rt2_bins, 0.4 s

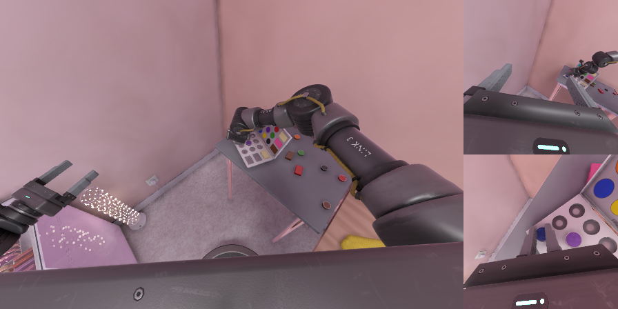R 711 -72 38, 65 -7 -76, -11 -99 0, 18. L 391 435 255, 91 -41 -7, -40 -91 9, 110. Camera 125 -4 646, 61 -3 -79, -6 -100 0

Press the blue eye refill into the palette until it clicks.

0 129 127 109 128 128 128 214 128 128 128 128 128 128 0
